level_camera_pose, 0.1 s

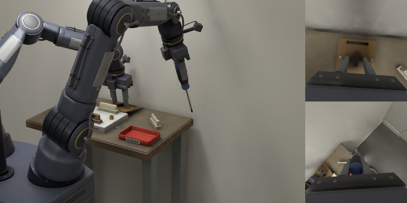R 97 526 1584, 25 94 24, 32 15 -94, 29. L -127 730 1853, 9 98 16, 86 1 -52, 42. Base. Camera 769, 0 37 93, 100 0 0
R524631646525594524532515406029 L468683713509598516586501448042 B500500500

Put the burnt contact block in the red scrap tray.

R524631646525594524532515406000 L466676710509598516586500448042
